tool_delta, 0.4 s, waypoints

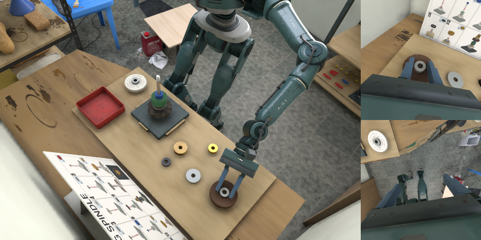R -197 596 977, 0 100 0, -75 0 66, 110. L 161 802 284, -43 50 -75, -86 1 50, 34. Base. Camera 857, 2 83 56, 100 -3 0

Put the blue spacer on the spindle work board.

L507503489500500500516 B500500500
